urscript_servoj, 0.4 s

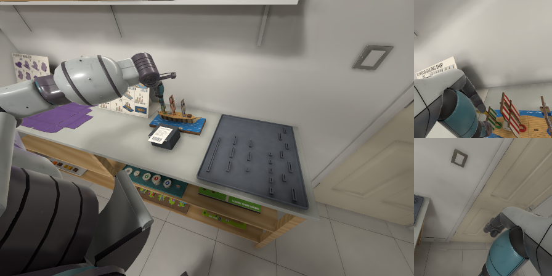R joints 112 55 -45 121 -109 106 -127, 647 -248 417, 0 0 -100, 100 0 0, 119, tips 21 -14 152, 30 130 154, 6 130 155. L joints 139 109 -106 120 42 -84 79, 487 741 173, 7 11 -99, -40 -91 -13, 9, tips 21 -37 154, 23 -79 154, 9 -54 93. Torso joints 395. Base. Head 48 44. Camera 203 59 550, 49 53 -69, 74 -68 0
servoj([1.9485, 0.9627, -0.7803, 2.1132, -1.8953, 1.8543, -2.2120]) # right
rq_move(0) # right
set_thumb([0.021, -0.014, 0.152]) # right
set_index([0.030, 0.130, 0.154]) # right
set_middle([0.006, 0.130, 0.155]) # right
servoj([2.4179, 1.8967, -1.8533, 2.0907, 0.7378, -1.4620, 1.3836]) # left
rq_move(236) # left
set_thumb([0.021, -0.037, 0.154]) # left
set_index([0.023, -0.079, 0.154]) # left
set_middle([0.009, -0.054, 0.093]) # left
set_torso([0.395])
set_base([0.000, 0.000, 0.0000])
set_head([0.8294, 0.7673])

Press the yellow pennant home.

servoj([1.9501, 0.9616, -0.7803, 2.1127, -1.8951, 1.8556, -2.2118]) # right
servoj([2.4173, 1.8945, -1.8310, 2.0831, 0.7674, -1.4783, 1.3614]) # left
rq_move(215) # left
set_thumb([0.021, -0.030, 0.154]) # left
set_index([0.021, -0.088, 0.156]) # left
set_middle([0.009, -0.054, 0.092]) # left
set_base([0.000, 0.000, 0.0001])
